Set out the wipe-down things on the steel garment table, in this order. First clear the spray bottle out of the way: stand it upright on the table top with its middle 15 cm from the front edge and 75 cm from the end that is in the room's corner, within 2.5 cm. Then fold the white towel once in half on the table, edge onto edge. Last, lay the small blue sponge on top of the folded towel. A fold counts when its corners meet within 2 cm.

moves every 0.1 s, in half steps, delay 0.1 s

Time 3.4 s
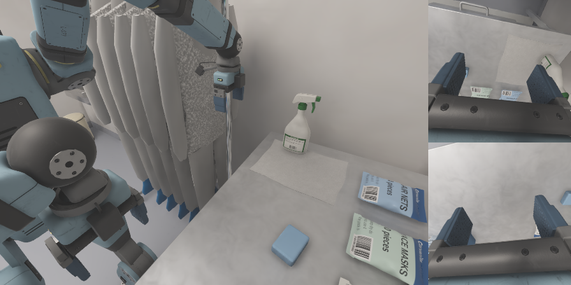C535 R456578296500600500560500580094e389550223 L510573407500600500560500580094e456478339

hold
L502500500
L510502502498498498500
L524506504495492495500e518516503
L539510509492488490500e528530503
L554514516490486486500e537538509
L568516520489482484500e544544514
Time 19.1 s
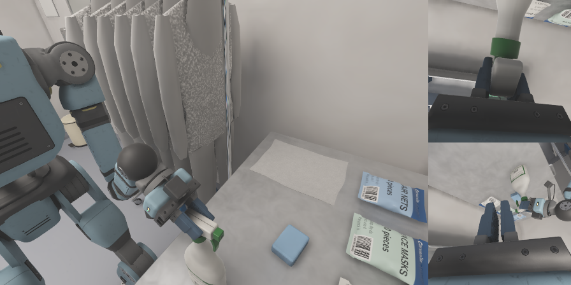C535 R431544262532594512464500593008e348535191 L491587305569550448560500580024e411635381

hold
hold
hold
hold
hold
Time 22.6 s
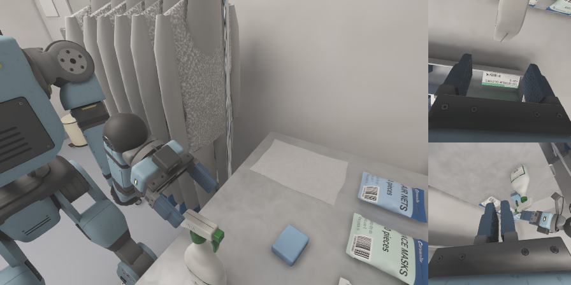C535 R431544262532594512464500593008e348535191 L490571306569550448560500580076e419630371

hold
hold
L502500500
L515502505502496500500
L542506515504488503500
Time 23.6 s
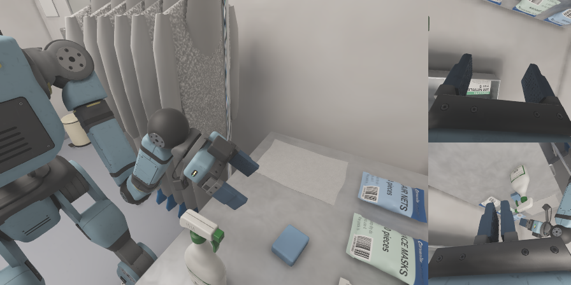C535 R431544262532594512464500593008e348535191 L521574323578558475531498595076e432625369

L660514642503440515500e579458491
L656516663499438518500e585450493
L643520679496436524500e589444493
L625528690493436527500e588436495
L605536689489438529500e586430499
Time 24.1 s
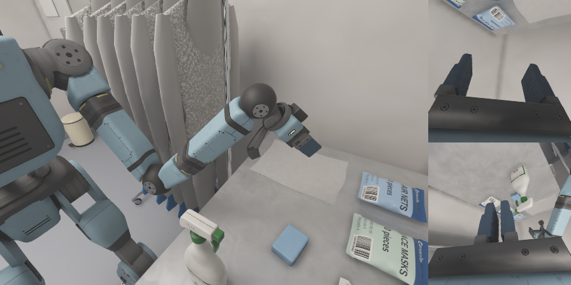C535 R431544262532594512464500593008e348535191 L562580368566573518474500597076e455611367

L583544677485442530500e581426502
L558554656480448533500e577424503
L540560631478454535500e570422506
L527562600476460532500e564424507
L518560570474468530500e555426510
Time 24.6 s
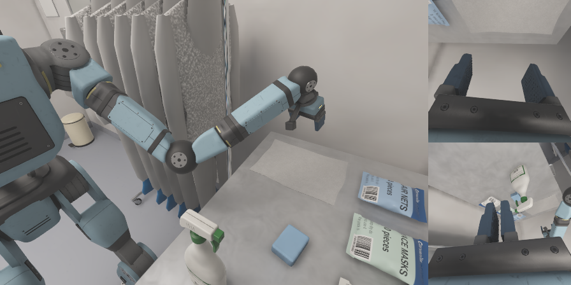C535 R431544262532594512464500593008e348535191 L577595408528593524433501574076e476590369

L511554543475476528500e547430510
L506544521477482524500e541436511
L506536503478488521500e533444510
L505526493481492517500e525454510
L504518489486496512500e519464507
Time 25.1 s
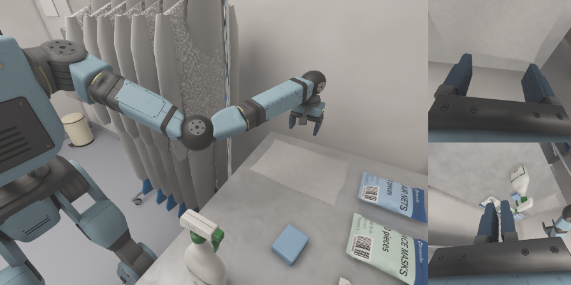C535 R431544262532594512464500593008e348535191 L580607413504600505422500562076e486573372

L504512490490496508500e511472504
L501506492493498505500
L501502496
hold
hold
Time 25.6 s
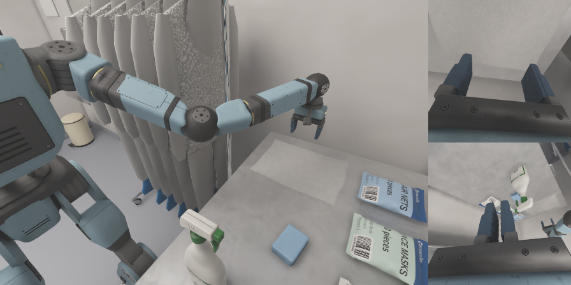C535 R431544262532594512464500593008e348535191 L580609411500600500421500561076e488570373

hold
hold
hold
hold
hold
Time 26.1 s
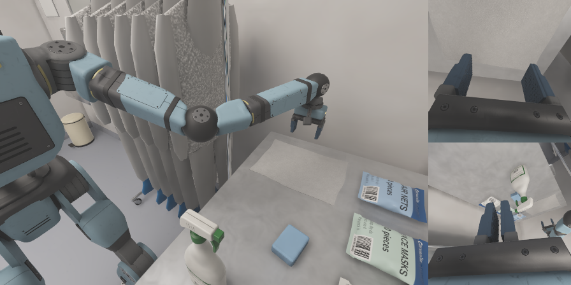C535 R431544262532594512464500593008e348535191 L580609411500600500421500561076e488570373

hold
hold
L500524500
L498550498
L498574498
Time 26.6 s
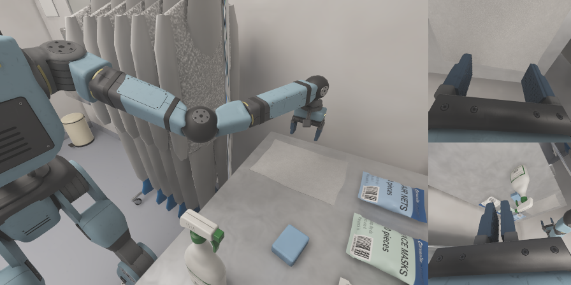C535 R430544262532594512464500593008e348535191 L580614411500600500421500561076e487572373

L500592498
L500600498
L498598498
L498584498
L499570496
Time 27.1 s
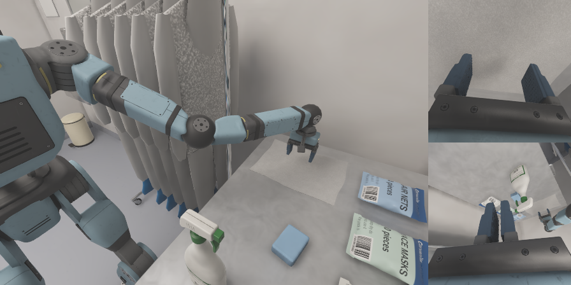C535 R431544262532594512464500593008e348535191 L580640410499600500421500561076e485581380

L498548498
L498532500
L500522500
L500520500
L502512502
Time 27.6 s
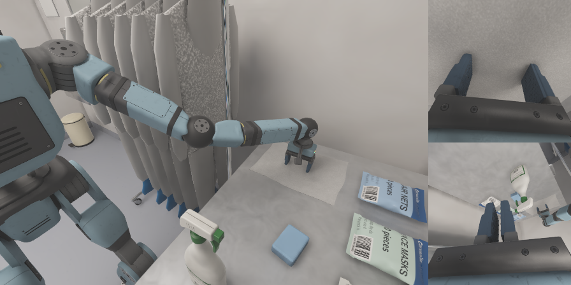C535 R431544262532594512464500593008e348535191 L580648410500600500421500561076e485583384

L502512502500500500495
hold
L502512502500500500493
L504512503
L504512503500500500492
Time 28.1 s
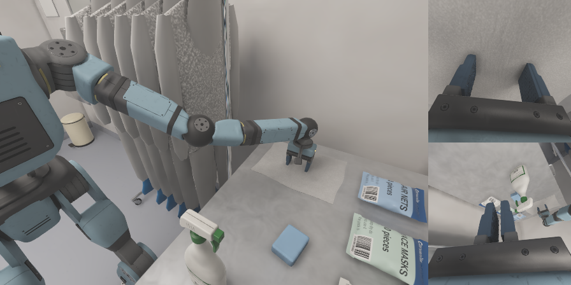C535 R430544262532594512464500593008e348535191 L580648410500600500421500561066e485583385

hold
L502512502500502500492
hold
L502512502500500500490
L503510505
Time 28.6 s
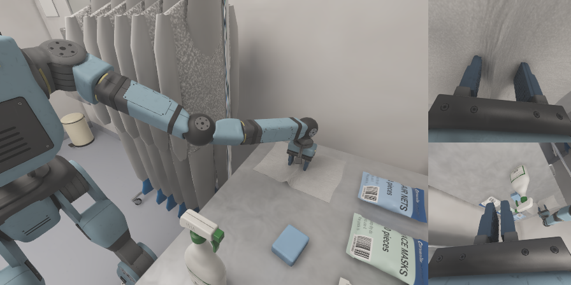C535 R430544262532594512464500593008e348535191 L580648411500600500421500561040e486582386

L504508503500500500490
L502508502
L502506502500500500490
L502506502500500500490
L502506502500500500490
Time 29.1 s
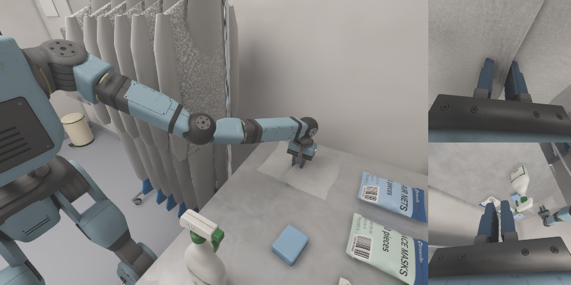C535 R430544262532594512464500593008e348535191 L581648411500600500421500561020e486582387

L502504502500500500490
L502504502500500500495
L502502502500500500495
hold
L502500502
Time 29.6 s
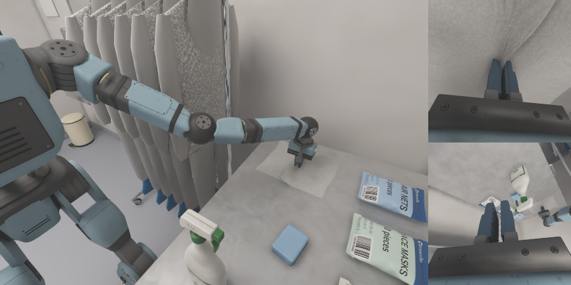C535 R430544262532594512464500593008e348535191 L581648412500600500421501561003e486582387

L500498502
hold
hold
hold
hold
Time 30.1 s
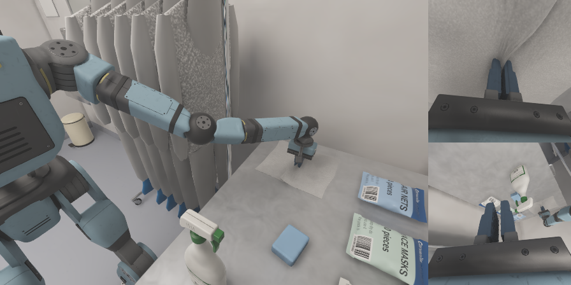C535 R431544262532594512464500593008e348535191 L581648412500600500421500561003e486582387

hold
hold
hold
hold
hold
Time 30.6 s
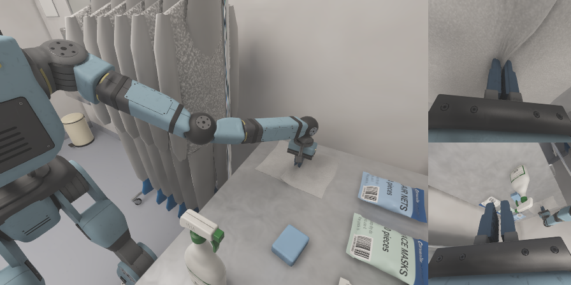C535 R431544262532594512464500593008e348535191 L581648412500600500421500561003e486582387

L502476498503500505500
L505450497506500509500e514470492
L505428497510500512500
L503414496511500516500
L500402498515500521500
